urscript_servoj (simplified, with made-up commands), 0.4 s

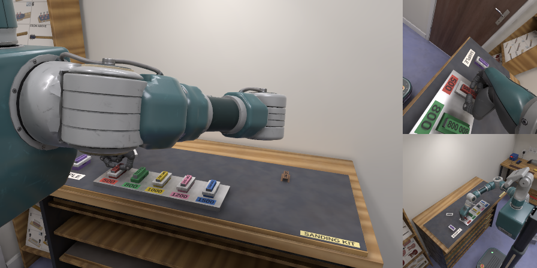R joints 76 31 -94 107 86 -47 -18, 426 83 37, 0 1 -100, 0 100 1, 5, tips 18 32 105, 18 61 106, 6 43 74, -10 40 65, -22 39 59. Torso joints 710. Base. Camera -244 -396 456, 89 29 -36, 32 -95 1
servoj([1.3226, 0.5470, -1.6337, 1.8736, 1.4924, -0.8248, -0.3068])
rq_move(242)
set_thumb([0.018, 0.032, 0.105])
set_index([0.018, 0.061, 0.106])
set_middle([0.006, 0.043, 0.074])
set_ring([-0.010, 0.040, 0.065])
set_little([-0.022, 0.039, 0.059])
set_torso([0.710])
set_base([0.000, 0.000, 0.0000])

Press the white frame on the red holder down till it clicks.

servoj([1.3266, 0.5513, -1.6309, 1.8843, 1.4897, -0.8308, -0.2979])
rq_move(246)
set_thumb([0.017, 0.033, 0.106])
set_index([0.018, 0.062, 0.108])
set_middle([0.006, 0.043, 0.069])
set_ring([-0.010, 0.040, 0.061])
set_little([-0.021, 0.040, 0.055])
